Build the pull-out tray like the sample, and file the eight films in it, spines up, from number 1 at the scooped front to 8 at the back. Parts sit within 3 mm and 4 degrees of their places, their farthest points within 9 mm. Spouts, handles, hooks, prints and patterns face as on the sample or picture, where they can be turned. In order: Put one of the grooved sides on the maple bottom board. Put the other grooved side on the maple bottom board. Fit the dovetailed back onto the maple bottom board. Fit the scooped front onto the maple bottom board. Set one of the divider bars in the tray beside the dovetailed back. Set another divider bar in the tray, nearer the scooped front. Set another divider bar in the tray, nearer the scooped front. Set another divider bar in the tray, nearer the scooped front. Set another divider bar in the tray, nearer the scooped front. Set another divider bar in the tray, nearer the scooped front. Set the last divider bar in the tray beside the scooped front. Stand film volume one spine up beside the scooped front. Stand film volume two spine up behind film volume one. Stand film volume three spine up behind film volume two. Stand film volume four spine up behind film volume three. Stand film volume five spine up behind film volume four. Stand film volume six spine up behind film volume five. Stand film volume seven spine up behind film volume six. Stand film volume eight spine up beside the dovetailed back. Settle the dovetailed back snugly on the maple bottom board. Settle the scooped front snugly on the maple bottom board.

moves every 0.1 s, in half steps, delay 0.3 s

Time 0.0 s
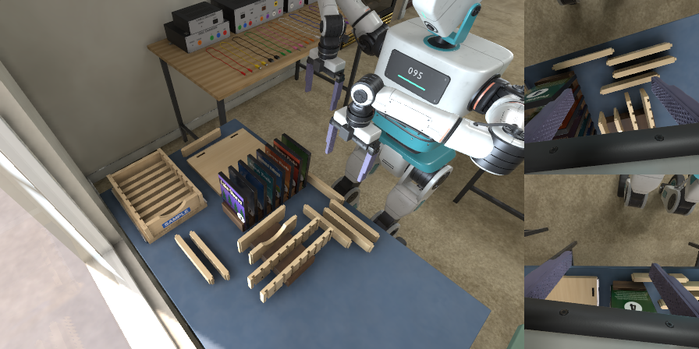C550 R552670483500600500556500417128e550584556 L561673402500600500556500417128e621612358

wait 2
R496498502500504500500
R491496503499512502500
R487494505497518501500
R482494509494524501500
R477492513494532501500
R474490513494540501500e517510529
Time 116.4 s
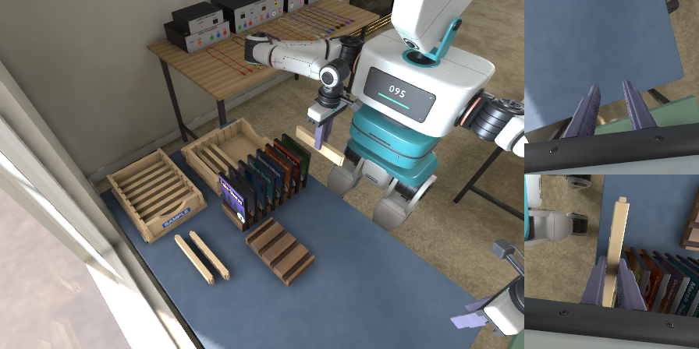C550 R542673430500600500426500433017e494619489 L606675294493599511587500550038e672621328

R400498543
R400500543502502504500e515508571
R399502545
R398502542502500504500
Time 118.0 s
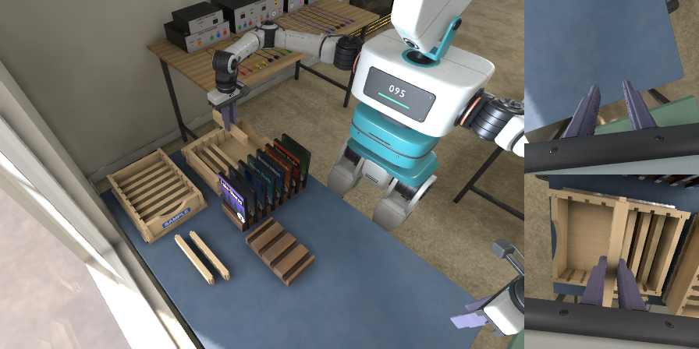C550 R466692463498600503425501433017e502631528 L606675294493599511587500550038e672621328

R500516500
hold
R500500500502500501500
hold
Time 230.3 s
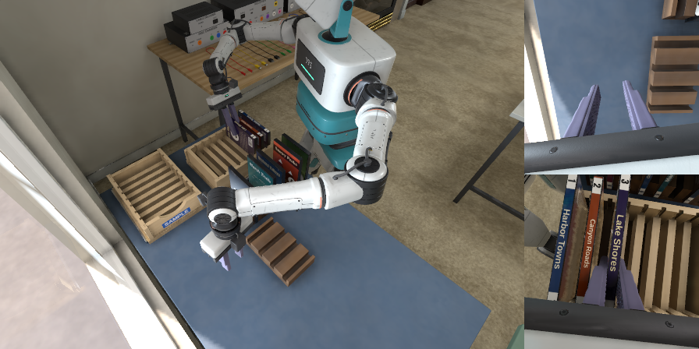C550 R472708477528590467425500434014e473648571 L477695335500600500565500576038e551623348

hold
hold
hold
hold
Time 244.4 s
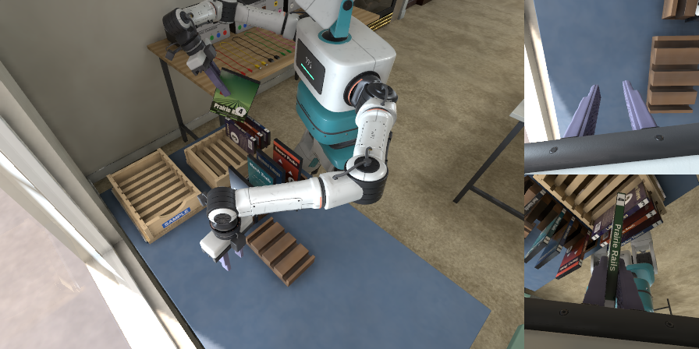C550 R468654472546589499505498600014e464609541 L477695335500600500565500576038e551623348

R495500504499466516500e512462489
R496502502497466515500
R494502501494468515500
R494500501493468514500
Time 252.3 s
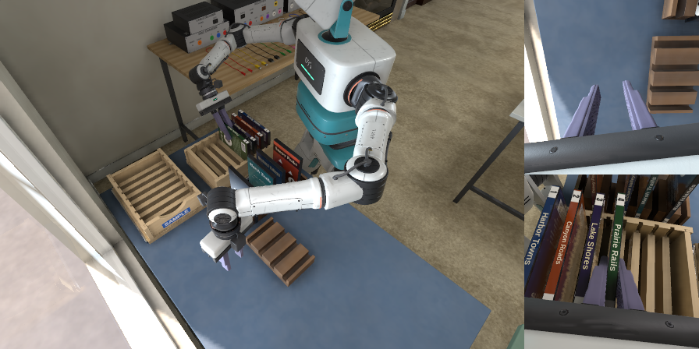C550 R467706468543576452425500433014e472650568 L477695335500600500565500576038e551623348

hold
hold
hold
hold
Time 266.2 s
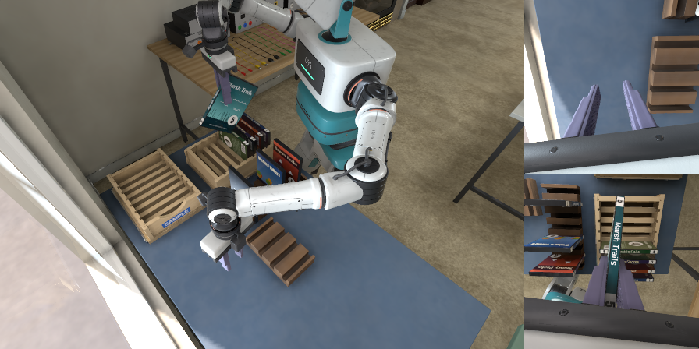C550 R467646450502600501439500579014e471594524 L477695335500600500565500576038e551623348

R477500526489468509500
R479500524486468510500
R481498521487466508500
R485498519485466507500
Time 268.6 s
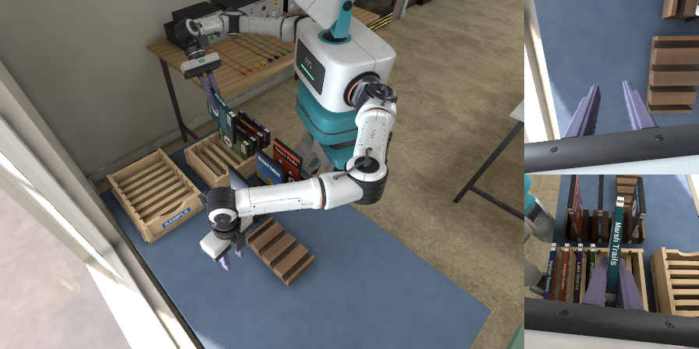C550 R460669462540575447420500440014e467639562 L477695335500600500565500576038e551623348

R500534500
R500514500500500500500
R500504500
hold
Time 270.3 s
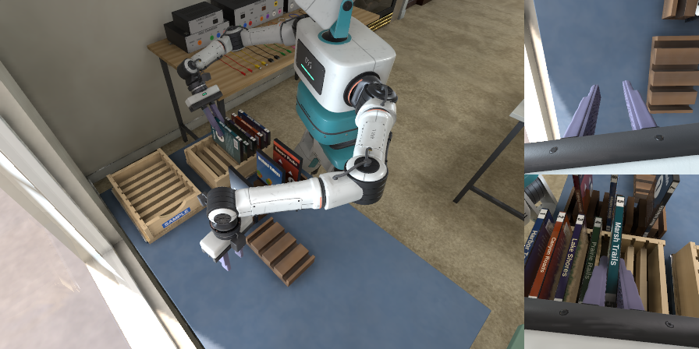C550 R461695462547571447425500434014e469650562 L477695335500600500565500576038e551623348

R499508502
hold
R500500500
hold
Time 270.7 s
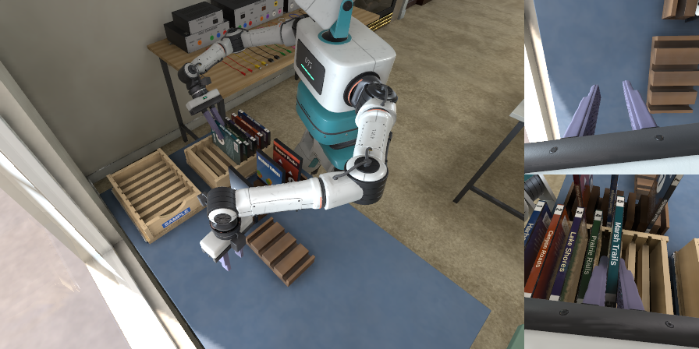C550 R461699462547571447425500434014e469652561 L477695335500600500565500576038e551623348

R500500500498500499500
R499508502
R499516502498500499500
R499528502497500498500e503508499
R499534502497500498500
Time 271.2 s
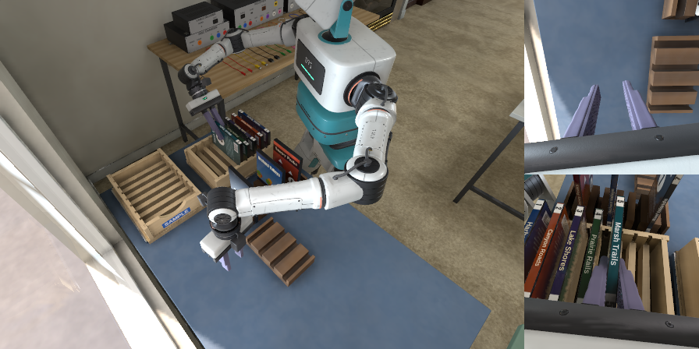C550 R461700462547570447425500434014e470652561 L477695335500600500565500576038e551623348

R499528502497500498500
R499522502498500499510
R500512500500500500504
hold
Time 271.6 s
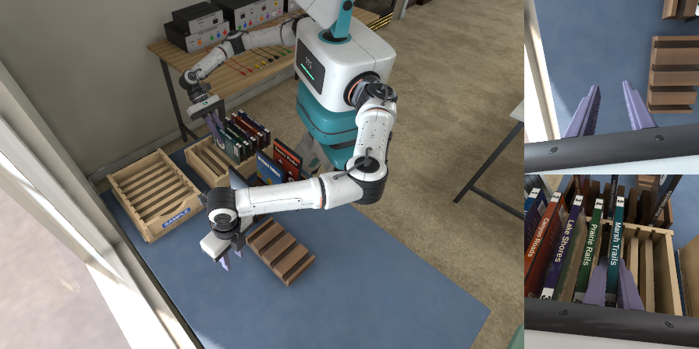C550 R460706463548568445425500433014e470655561 L477695335500600500565500576038e551623348

hold
hold
hold
hold
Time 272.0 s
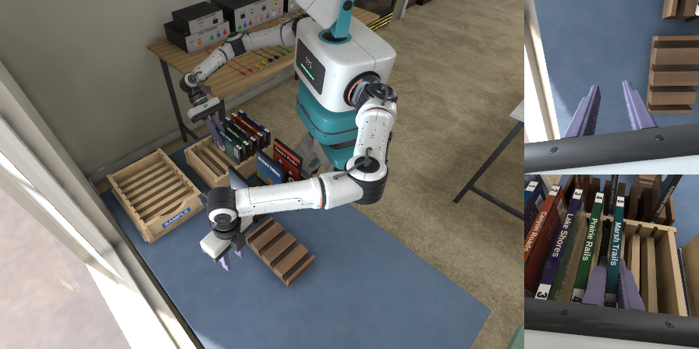C550 R460708463549568445425500433024e471655561 L477695335500600500565500576038e551623348

hold
hold
hold
hold
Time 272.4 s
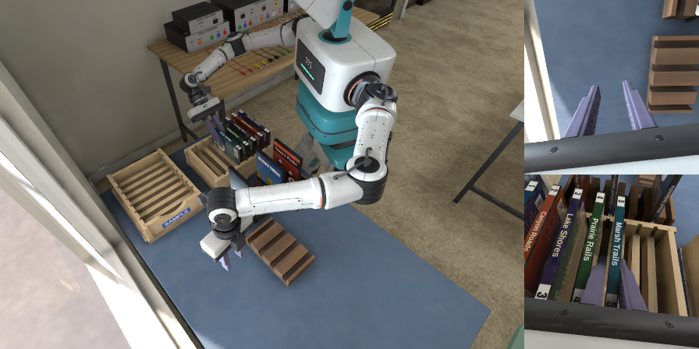C550 R460708463548568445425500433018e471655561 L477695335500600500565500576038e551623348

hold
hold
R500488500
R500472500
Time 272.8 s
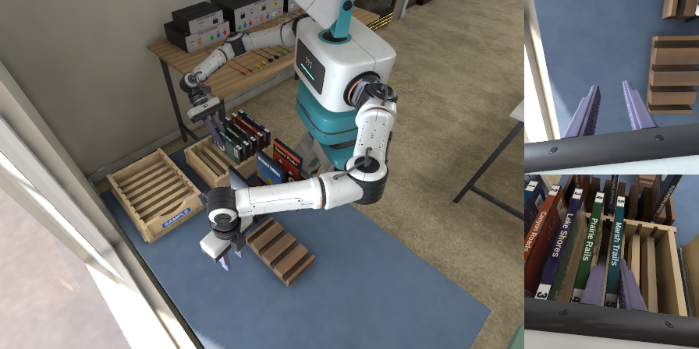C550 R460708463548568445425500433018e471655561 L477695335500600500565500576038e551623348

R500450500
R500428500
R497410501500502500500
R500404500502504501507
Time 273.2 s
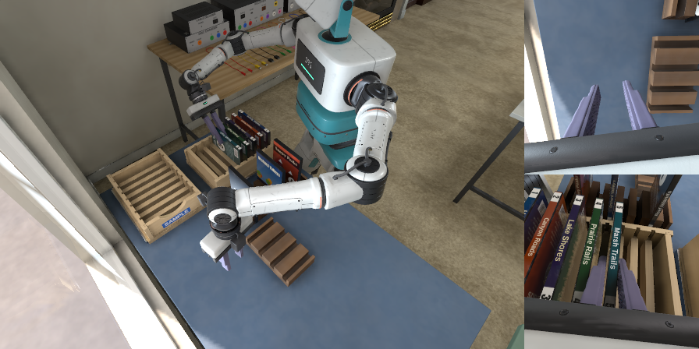C550 R461702463548568445425500433018e470653562 L477695335500600500565500576038e551623348

R498416499505510503500
R497440498507518505500
R497468498510526507500
R496488499512530508500
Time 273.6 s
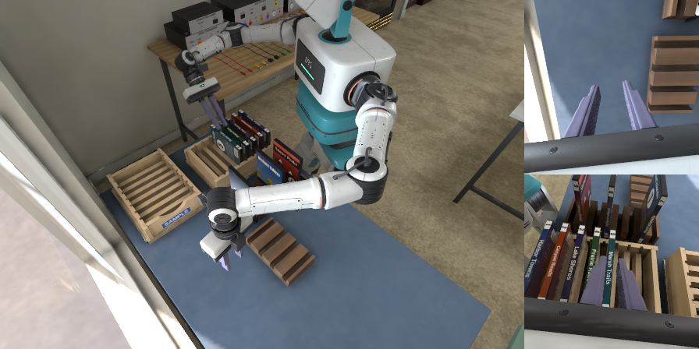C550 R460682463545570445423500437025e469645564 L477695335500600500565500576038e551623348

R496498499513532506500e505472521
R498502499515534506500
R500502500515534506500
R502504501515532506500
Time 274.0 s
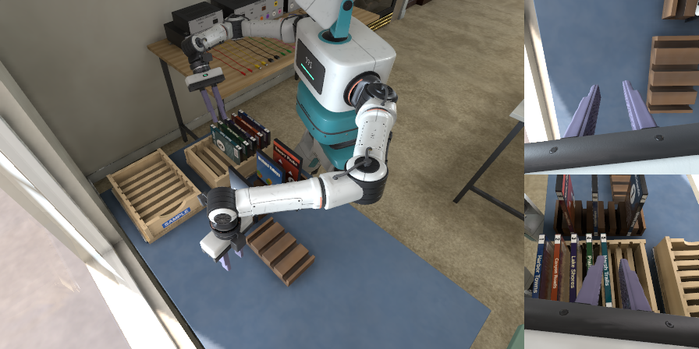C550 R459678462528577443410500455025e470639569 L477695335500600500565500576038e551623348

R503504499517532504500
R506502499515534503500
R507502500516534501500
R511502502517534500500
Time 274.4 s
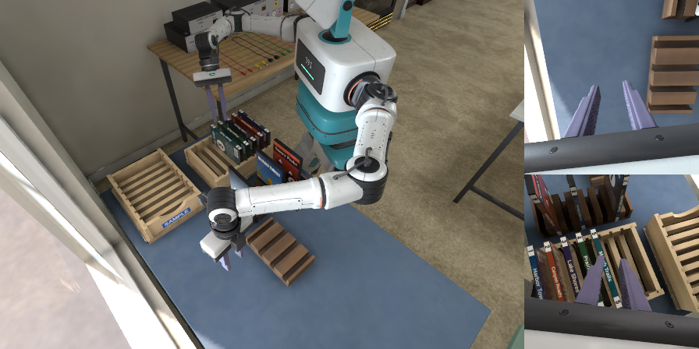C550 R459678462511585448402500480025e470634569 L477695335500600500565500576038e551623348

R512502501517534500500
R514502500517534500500
R516502499517532497500
R517502500517532497500
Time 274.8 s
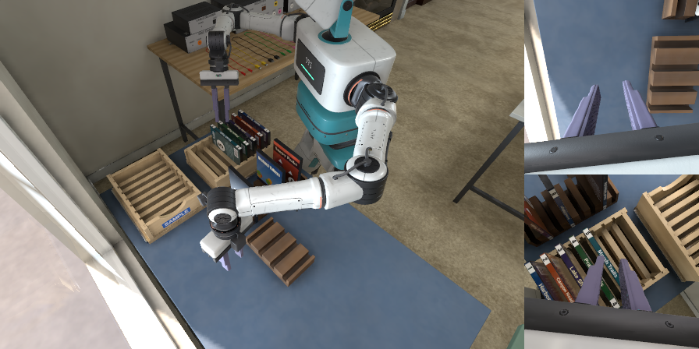C550 R462679462497591458400500506025e467629565 L477695335500600500565500576038e551623348

R519502501515534496500
R522502500516534494500
R522502500516534494500
R523500499515534493500
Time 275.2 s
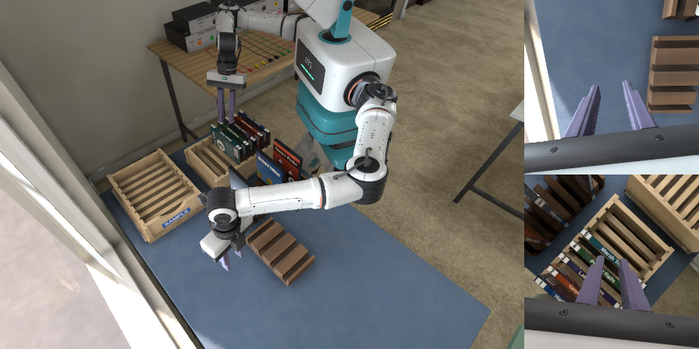C550 R465679462490595471405500531025e464624556 L477695335500600500565500576038e551623348

R526500498514534490500
R526502498514532490500
R526502498514532490500
R526500498512534489500
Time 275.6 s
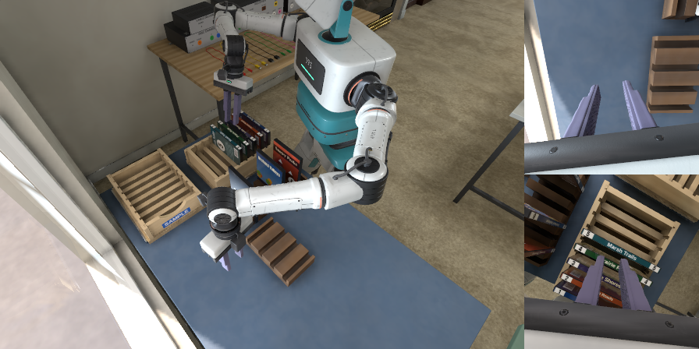C550 R471679462490598485416500555025e463621545 L477695335500600500565500576038e551623348

R527500499511534488500e501486467
R528500498511532488500
R527500496509532487500
R527500496510534485500
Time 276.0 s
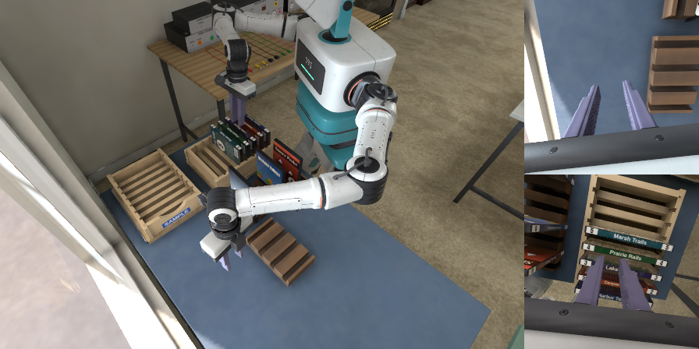C550 R476680462496600497433500574025e462618537 L477695335500600500565500576038e551623348

R529500496509534484500
R529500496507532486500
R528500495506532485500
R528500495506534485500
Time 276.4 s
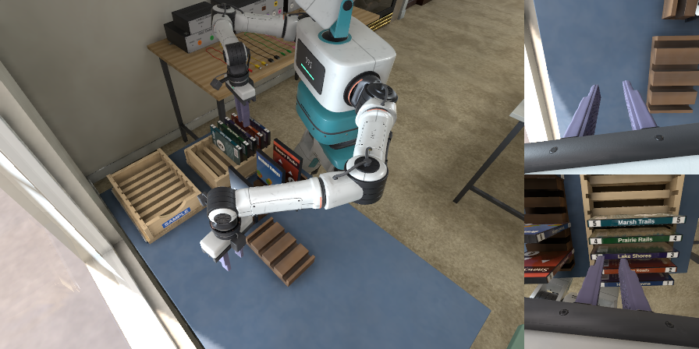C550 R483680461507600504454500589025e462618532 L477695335500600500565500576038e551623348

R529500493504532483500
R527498492503532485500
R526498494501534484500
R525500493501534484500
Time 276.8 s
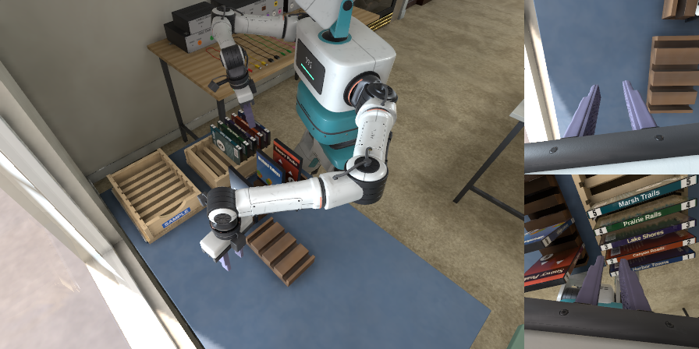C550 R489680460520598505478500598025e462619530 L477695335500600500565500576038e551623348

R523500491500532483500
R523498491500532483500
R522498493497532483500
R518496491497534483500
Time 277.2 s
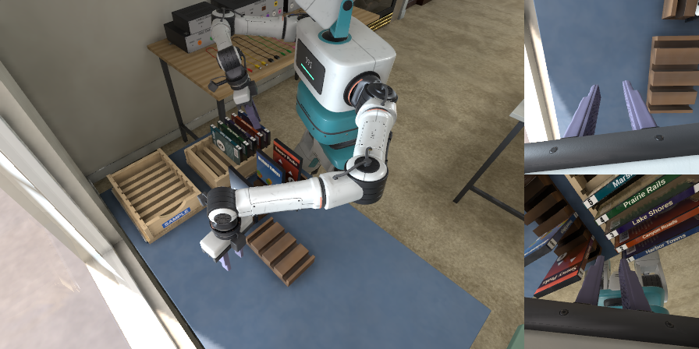C550 R495679458533594499504500600025e462622533 L477695335500600500565500576038e551623348

R517496490497534483500
R516498491494532484500
R513498492493532485500
R510498492493534485500
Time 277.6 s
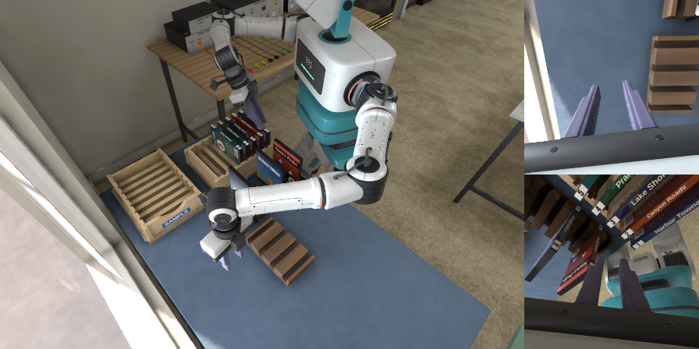C550 R499679456543589487530500596025e462625539 L477695335500600500565500576038e551623348

R508498491491534484500
R506498492491532484500
R503498492490532486500
R503498492489532488500
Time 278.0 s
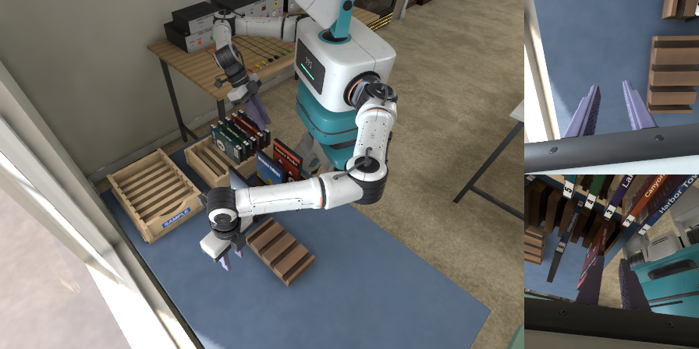C550 R501678454547583470553500585025e463629549 L477695335500600500565500576038e551623348

R502500494490526490500
R501506496493520493500
R499514497496514495500
R498520499497508498500
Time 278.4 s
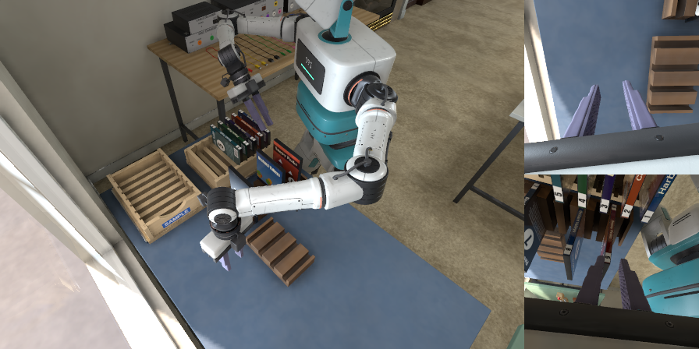C550 R502678452546576453571500570025e465632559 L477695335500600500565500576038e551623348

R500514500
hold
hold
R505508493
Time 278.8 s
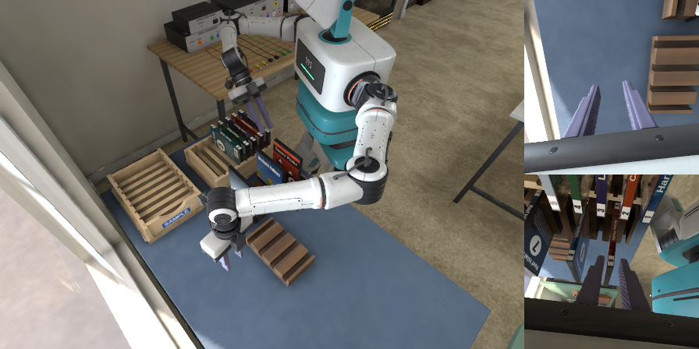C550 R502681452544573448576500565025e466635562 L477695335500600500565500576038e551623348

R512518486
R519532476501500498500
R526544469
R528548466
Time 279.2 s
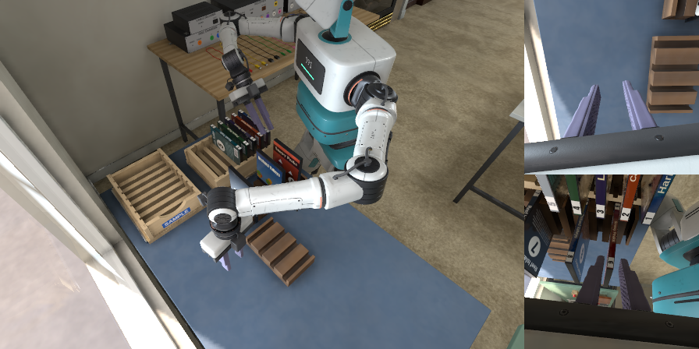C550 R503683451544573448576500565025e466636561 L477695335500600500565500576038e551623348

R528548466
R527544468
R526540469
R524540473e497514466
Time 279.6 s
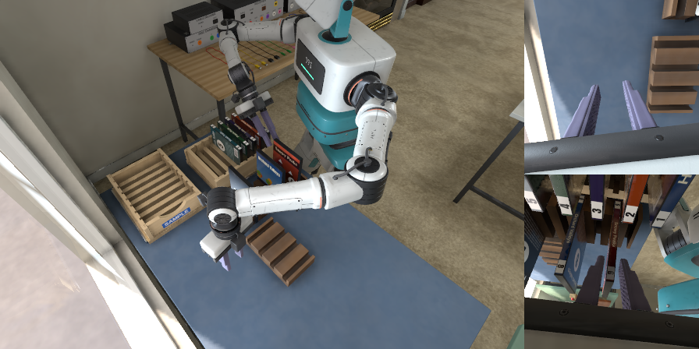C550 R509693443545573449576499565025e464640552 L477695335500600500565500576038e551623348

R521538476
R516528480
R512518486
R507510493
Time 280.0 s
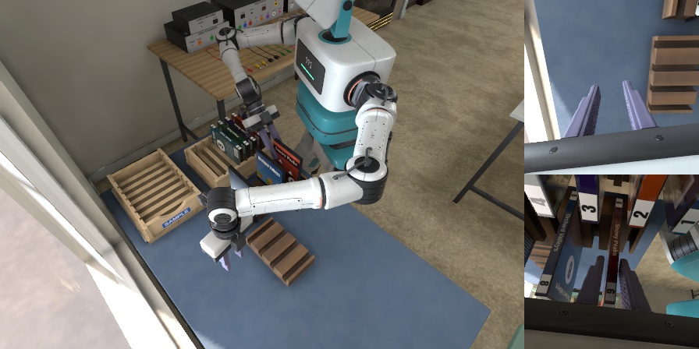C550 R515702437545573449576499565025e463644543 L477695335500600500565500576038e551623348

hold
hold
R499500502500502500485
hold
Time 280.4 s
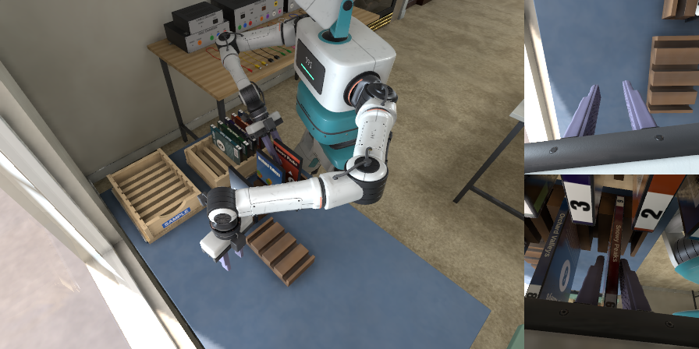C550 R517705435545573448576500565025e463646541 L477695335500600500565500576038e551623348

hold
hold
hold
hold
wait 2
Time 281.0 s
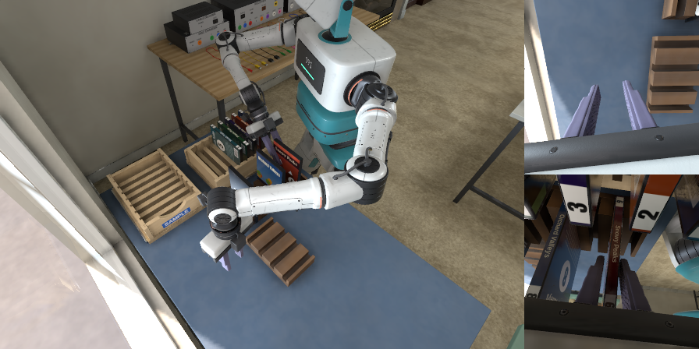C550 R516705435544573448577500564025e463646541 L477695335500600500565500576038e551623348

hold
hold
R500488500
R500472500
R500448500
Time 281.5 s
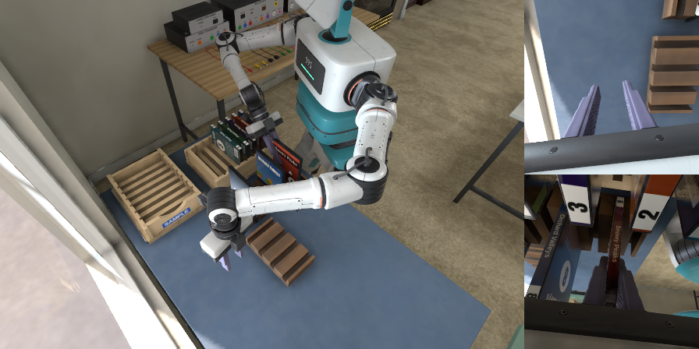C550 R516705435544573448577500564014e463646541 L477695335500600500565500576038e551623348

R500426500500498500500
R500408500502494501500
R500398500503492502500
R498394503504484505500
